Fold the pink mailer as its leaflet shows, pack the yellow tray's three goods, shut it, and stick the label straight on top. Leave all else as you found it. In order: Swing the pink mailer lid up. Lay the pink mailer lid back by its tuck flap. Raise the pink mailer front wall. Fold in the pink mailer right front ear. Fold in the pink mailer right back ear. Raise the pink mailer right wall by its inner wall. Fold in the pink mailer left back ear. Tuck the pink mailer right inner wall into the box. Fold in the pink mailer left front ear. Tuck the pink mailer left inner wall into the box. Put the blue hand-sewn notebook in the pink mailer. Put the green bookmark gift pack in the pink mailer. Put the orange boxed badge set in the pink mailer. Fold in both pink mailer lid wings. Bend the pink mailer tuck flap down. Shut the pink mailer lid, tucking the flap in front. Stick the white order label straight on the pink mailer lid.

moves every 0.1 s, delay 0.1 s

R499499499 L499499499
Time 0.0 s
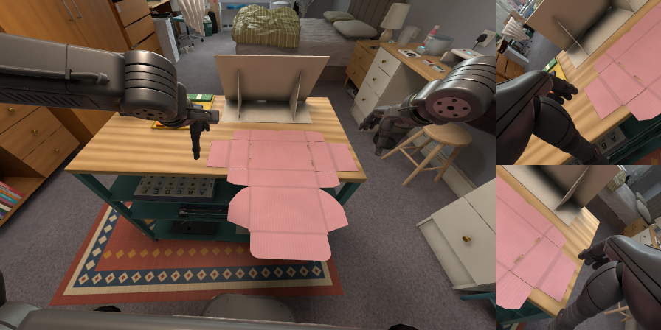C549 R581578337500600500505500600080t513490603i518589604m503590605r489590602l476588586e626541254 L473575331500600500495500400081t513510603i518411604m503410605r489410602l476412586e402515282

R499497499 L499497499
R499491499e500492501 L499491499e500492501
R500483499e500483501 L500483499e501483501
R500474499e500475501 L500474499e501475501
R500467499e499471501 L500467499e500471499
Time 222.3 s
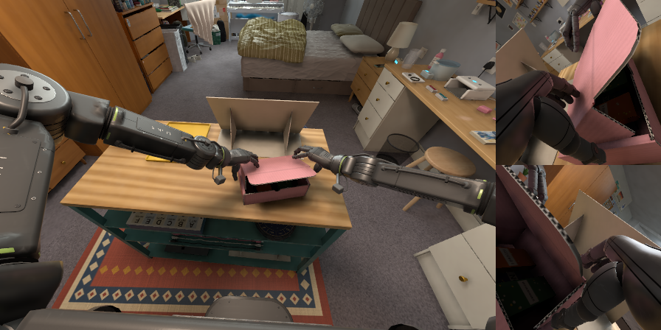C549 R550621354465586536440449562071t513497604i517578607m504582605r490582602l477581589e620564274 L500622347519597512417523449074t513504604i518417605m503418605r489418602l477417588e420539309

R499502505500499500500i500504498 Li500504500
R496506511500497499500i500504498
R493510517499494499500i500503498 L499503501
R492510517i500503498 L499503501
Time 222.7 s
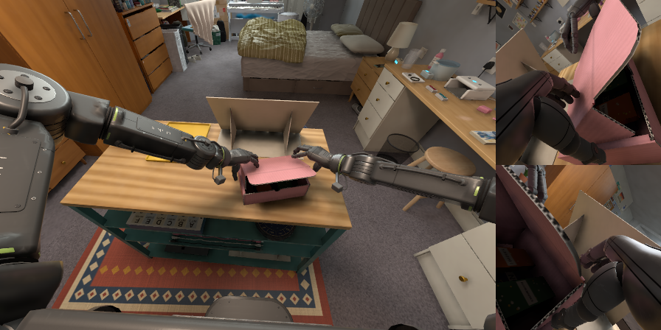C549 R549622356464586536439449561071t513497604i517579607m504582605r490582602l477581589e619564275 L500622347519597512417523449073t513504604i518418605m503418605r489418602l477417588e420539309

Ri500503498
Ri500504498
R500502503500499500500i500504498 Li500503501
Rt501501501i501504498
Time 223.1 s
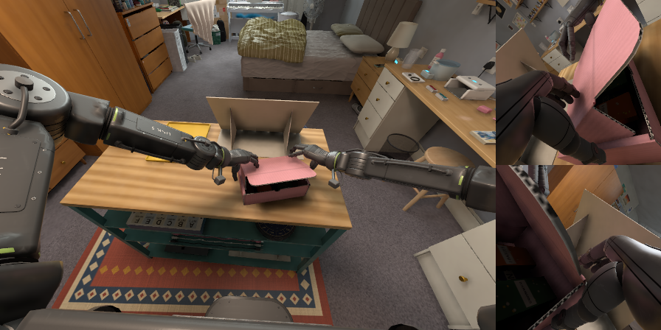C549 R548624359463587534437450559072t512496604i517579607m504582605r490582602l477581589e615562281 L500622346520597512417523449073t513504604i518418605m503418605r489418602l477417588e420539309

Ri501503498
Rt501502501i500503498
R499503503500499500500i500503498
R498507508500495500500i500503498
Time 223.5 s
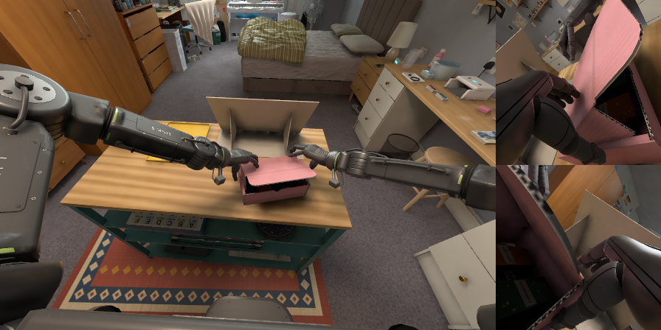C549 R548624359463587534436450558072t512496605i517578607m504582605r490582602l477581589e615561281 L500622347520597512417523449073t513504604i518418605m503418605r489418602l477417588e420539309

R498511511500492500500i500504498
R498513510t501502500i500504498
R498512506i500504498 L498496501
R499512503i500503498 L493475500
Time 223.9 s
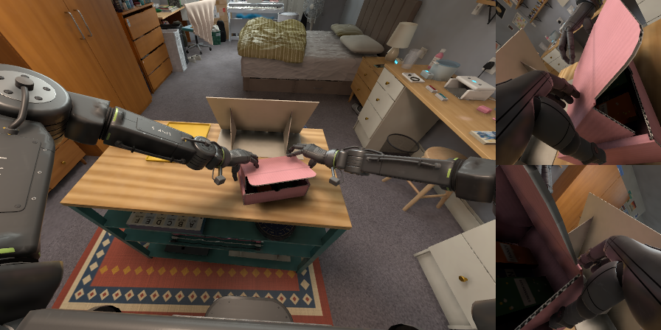C549 R547626361461587531432450554072t514496605i517579607m504582605r490582602l477581589e612560286 L500622347519597512417523449073t513504604i518418605m503418605r489418602l477417588e420539309

Rt498502500i501503498 L492454500499498501500
Ri501503498 L498440500497493502500i501500500
Ri500503498 L508437500495487504500i500498500
Rt497500500i500501498 L520447499493482505500e550422472
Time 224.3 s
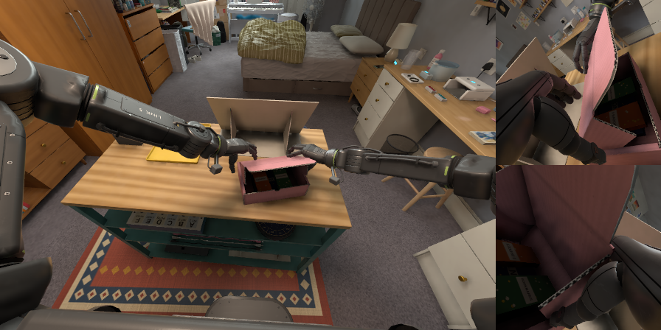C548 R548626362462587530431451554070t514497604i517579607m504582605r490582602l477581589e611559288 L499608346518598512419522446072t513504604i518421606m503418605r489418602l477417588e421528306

Ri500505497 L529461499493479506500e563433473
Rt496500500i501505497 L536479499492477507500i500499500e572450477
Ri500503499 L540493500492476507500e578464479
L542503501492476507500e579477479
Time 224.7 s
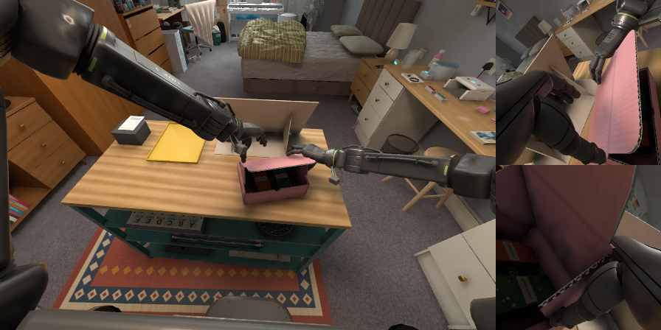C548 R547626362462587530431452554072t514498604i518583604m504582605r490582602l477581589e610559288 L508595345510599507432512427073t513504604i518418606m503418605r490418602l477417588e439506300

Rt495499500 L541508501493476507500e575487480
L539512501493476507500e559499487
Rt494499500 L534513500493479506500e537507497
L522511500494485504500e517507501
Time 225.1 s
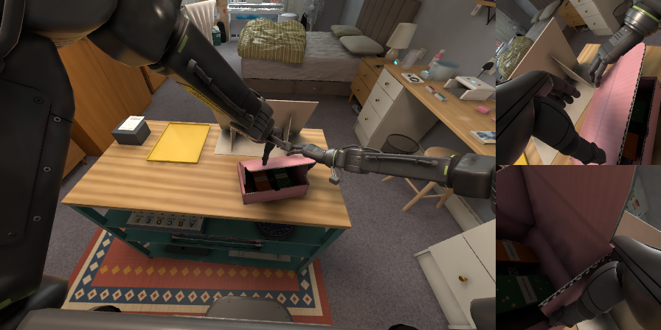C548 R547626362462587530432451554071t515498605i517583605m504582605r490582602l477581589e610559288 L520597345501600501454501411073t513504604i518418606m503418605r490418602l477417588e464502295

Rt493498499
Rt493497499 L504503502
hold
Rt493498499
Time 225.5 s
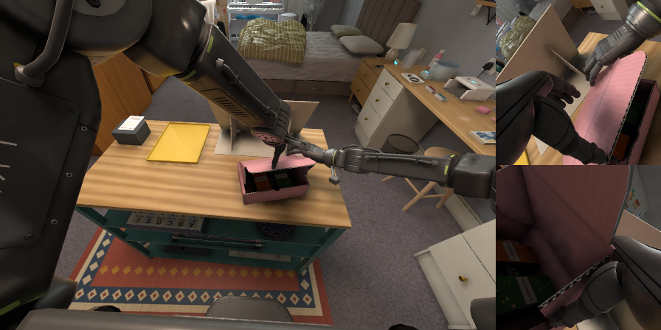C548 R547626362462588530432452555073t514497605i517583605m504582605r490582602l477581589e610559288 L524599343498600497462496407073t513504604i518418606m503418605r490418602l477417588e469506297

Rt493498499
R499510504 L500506501502500499500e503493492
R499509504 L500512497505500498500e503495495
Rt492498498 L500517493508500497500e497501502
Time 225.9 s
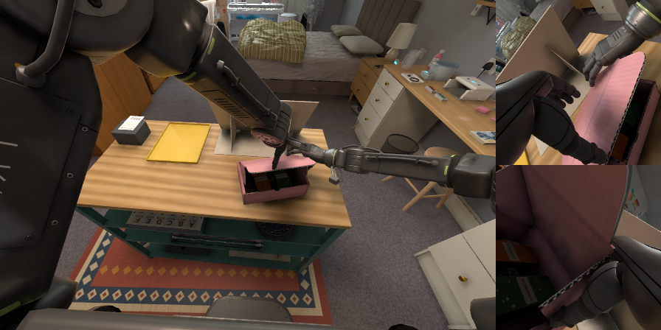C548 R547626362462587530432452555073t514497605i517583605m504582605r490582602l477581589e610559288 L525599343499600498463498407074t513504604i518418606m503418605r490418602l477417588e469506297

L501520491511500495500t500499500e487510513
L501522493514500494500e479520522
Rt492498499 L501523495516500492500e476530528
L500524498517501491500t499499500e477537529
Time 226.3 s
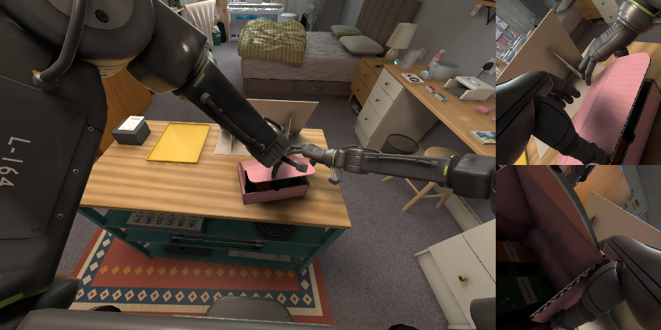C548 R547626362462587530432451555073t513496604i517583605m504582605r490582602l477581589e610559288 L524605340503599511463511408073t513504604i518418606m503418605r490418602l477417588e467509300

L500524501517501491500e479542528
L500519502514500493500e486534520
Rt492499499 L500513502
hold
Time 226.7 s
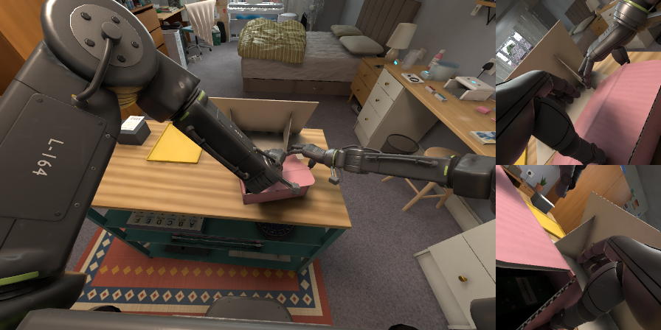C548 R547626362462587530432451555074t513496604i517583605m504582605r490582602l477581589e611559288 L525611340511595528464530412073t512504604i518418606m503418605r490418602l477417588e460522309

hold
hold
hold
Lt500499501
hold
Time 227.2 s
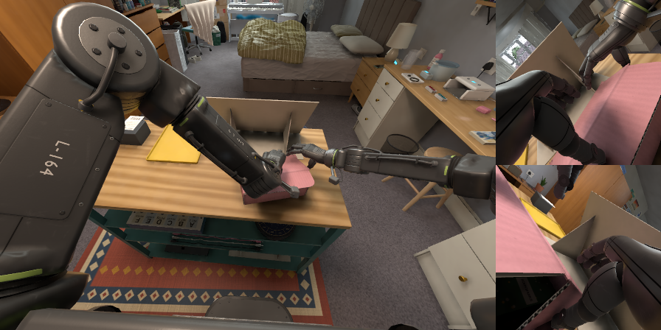C548 R547626362462587530432451554073t512496604i517583605m504582605r490582602l477581589e611559288 L525612340512595530465532412073t512504604i518418606m503418605r490418602l477417588e459525311

Rt493499500 L499493504e491495499
L499479505500501500500e480492499
R499509503 L499465503500504503500t500499500e471486496
L499457499500508506500e468481493
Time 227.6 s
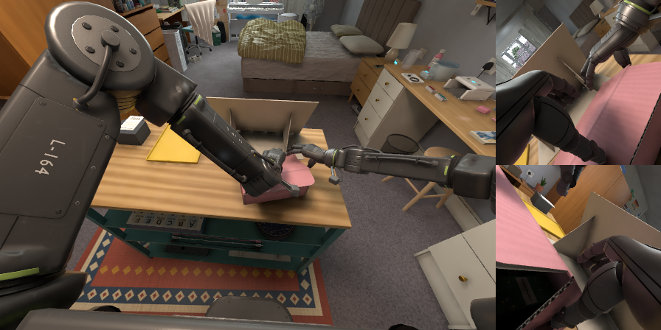C548 R547626362462587530432451554072t512498605i517583605m504582605r490582602l477581589e610559288 L525609340512595530465532412072t512503605i518418606m503418605r490418602l477417588e457524311

L500457494500512510500t500500499e470480491
Rt496497498 L501460490501516512500t500501500e472482491
Rt497497498 L501472488501519514500t500501500e477488493
Rt498497498 L501484488501520515500t500501500e481497497
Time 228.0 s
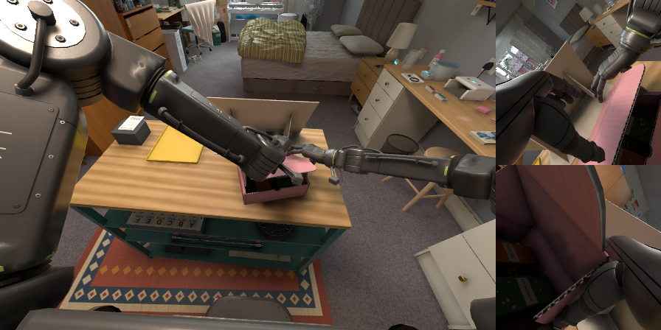C548 R547626362462587530432451554072t510498605i517583605m504582605r490582602l477581589e611559288 L525595338506595529452529417072t512502605i518418606m503418605r490418602l477417588e448520309

L500495488500520516500e489499498
Rt499497499 L500503488500520516500e494499499
L500506487500520515500e497500500
Rt500497499 L500508487501520515500e501497499
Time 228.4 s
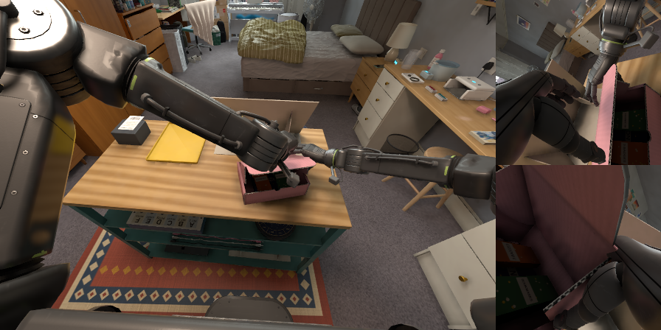C548 R547626362462587530432451554073t510497604i517583605m504582605r490582602l477581589e611559288 L525591333496595530431519430073t512503605i518418606m503418605r490418602l477417588e443519308

Rt500497500 L500510487501520515500e505493497
Rt500496500 L500511488501520516500e509489495
Rt501497500 L500512490501519516500e508494497
Rt501496500 L499513492500519515500e506500500
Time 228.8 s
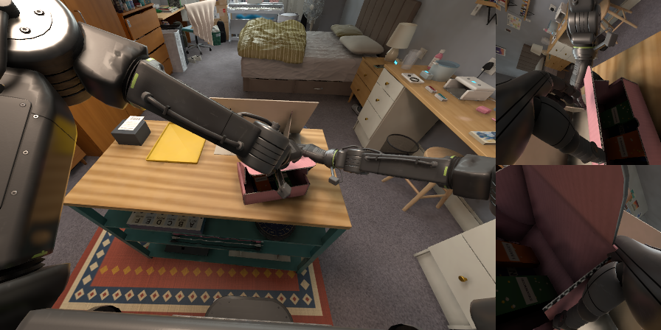C548 R547626362462587530432451554073t511497604i517583605m504582605r490582602l477581589e611560288 L524594328487593533415507448073t512503605i518418606m503418605r490418602l477417588e444519308

L499512495500515512500e504502501
hold
Rt502495499
hold
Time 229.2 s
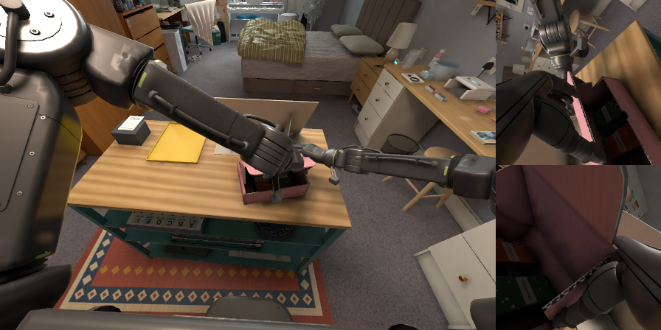C548 R547626362462587530432451554072t511498605i517583605m504582605r490582602l477581589e610559288 L524596325480591537407495463073t512503605i518418606m503418605r490418602l477417588e445520309

hold
Rt502494499
hold
Rt503494499 L500503504
L499505507501500500500
L498508510
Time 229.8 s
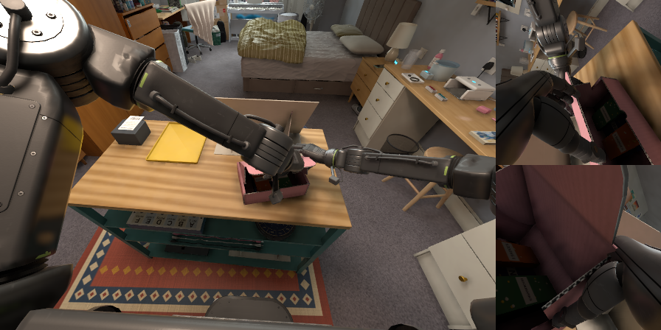C549 R547626362462587530431451554072t512498605i517583605m504582605r490582602l477581589e611559287 L524597325479590537407493465073t512503605i518418606m503418605r490418602l477417588e445520309

Rt503493498 L498511509502500500500
L499514507503500501500e501510505
L500516503504500501500e502516507
Rt503492499 L500518500506500501500e505518508
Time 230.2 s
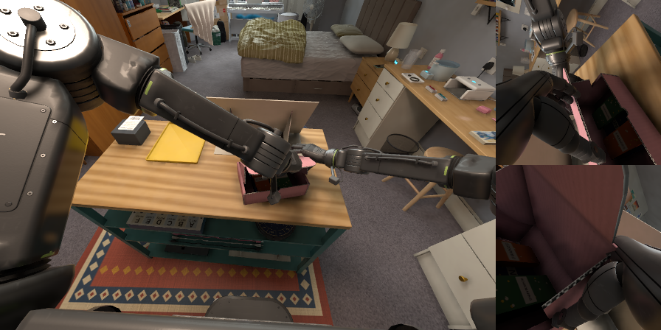C549 R547626362462587530431451554072t512498604i517583605m504582605r490582602l477581589e611559287 L524600327479589540407494465073t512503605i518418606m503418605r490418602l477417588e445522310

L500520497508500501500e507519508
L500521496510500502500e511522508
L501523496512500502500e512527509
L501523497513500502500
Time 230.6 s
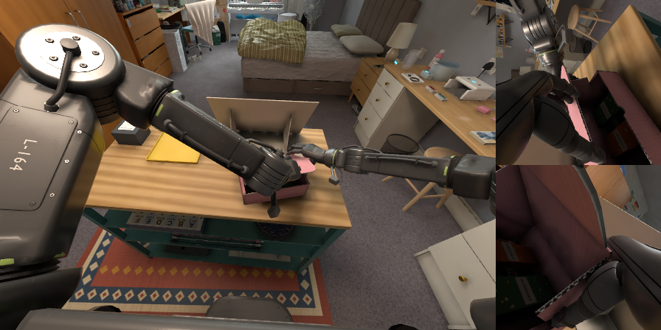C549 R547626362461587531431451554072t512498605i517583605m504582605r490582602l477581589e611559287 L524605326478585548407496464073t512503605i518418606m503418605r490418602l477417588e447529313

L501524498513500502500
L500524500514500503500i499500499
Rt504491498 L500524502514500503500
L499524505515500503500i498500499
